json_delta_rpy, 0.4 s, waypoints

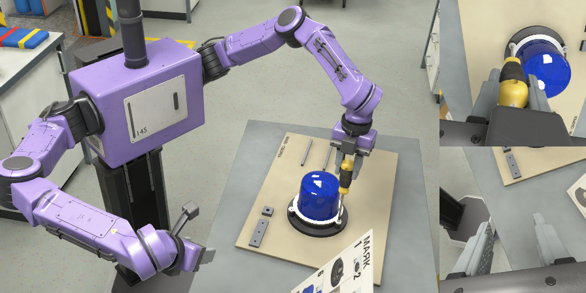R 560 -200 1081, -24 67 -71, 94 34 0, 50. L 607 236 1078, 2 -6 -100, -94 -34 0, 32. Base. Camera 1110 -573 1864, -62 50 -61, 64 76 -3

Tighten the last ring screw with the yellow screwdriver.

{"right": {"position": {"x": 0.5, "y": -0.2, "z": -0.2}}, "left": {"position": {"x": 1.8, "y": 1.0, "z": -2.2}, "rotation": {"roll": -0.5, "pitch": -0.1, "yaw": -61.0}, "grip": 0.00}}
